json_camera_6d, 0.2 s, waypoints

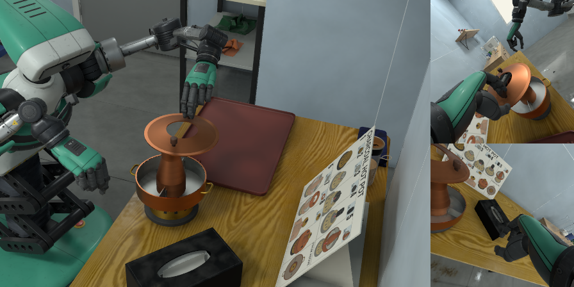R -275 101 1194, 6 82 57, 90 19 -38, 11, tips 15 28 124, 15 66 125, 6 43 74, -10 41 66, -21 39 60. L -65 -85 1404, -12 95 28, 21 -25 94, 29, tips 15 -25 124, 24 -68 125, 6 -69 125, -10 -42 56, -22 -42 51. Base. Camera 1017, 5 -81 -59
{"right": {"position": [-0.275, 0.101, 1.194], "rotation": [0.421, -0.536, 0.731, 0.905, 0.192, -0.381], "gripper": 0.011, "thumb": [0.015, 0.028, 0.124], "index": [0.015, 0.066, 0.125], "middle": [0.006, 0.043, 0.074], "ring": [-0.010, 0.041, 0.066], "little": [-0.021, 0.039, 0.060]}, "left": {"position": [-0.065, -0.085, 1.404], "rotation": [-0.970, -0.174, 0.171, 0.211, -0.250, 0.945], "gripper": 0.029, "thumb": [0.015, -0.025, 0.124], "index": [0.024, -0.068, 0.125], "middle": [0.006, -0.069, 0.125], "ring": [-0.010, -0.042, 0.056], "little": [-0.022, -0.042, 0.051]}, "base": [0.000, 0.000, 0.000]}

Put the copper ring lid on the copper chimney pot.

{"right": {"position": [-0.275, 0.101, 1.194], "rotation": [0.421, -0.537, 0.731, 0.905, 0.191, -0.381], "gripper": 0.011, "thumb": [0.015, 0.028, 0.124], "index": [0.015, 0.065, 0.125], "middle": [0.006, 0.044, 0.073], "ring": [-0.010, 0.040, 0.065], "little": [-0.021, 0.039, 0.060]}, "left": {"position": [-0.081, -0.052, 1.402], "rotation": [-0.954, -0.208, 0.214, 0.261, -0.230, 0.937], "gripper": 0.014, "thumb": [0.016, -0.035, 0.121], "index": [0.023, -0.062, 0.123], "middle": [0.006, -0.064, 0.123], "ring": [-0.010, -0.041, 0.057], "little": [-0.021, -0.041, 0.051]}, "base": [0.000, 0.000, 0.000]}
